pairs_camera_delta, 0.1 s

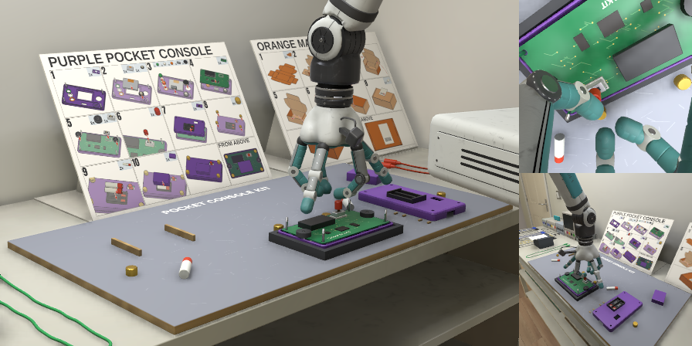R 113 38 1322, -2 97 25, -77 -17 61, 18, tips 0 -17 132, 113 -37 129, 10 14 132, -10 14 132, -112 -36 129. Base. Camera 424, 2 -97 -25

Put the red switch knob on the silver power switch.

position x=+0 y=+7 z=+2 grip=-1 thumb thumb_x=+0 thumb_y=+0 thumb_z=+0 index index_x=+0 index_y=+0 index_z=+0 middle middle_x=+0 middle_y=+0 middle_z=+0 ring ring_x=+1 ring_y=+0 ring_z=+0 little little_x=+0 little_y=+0 little_z=+0 | base forward=+0 left=+0 turn_left=+0.0
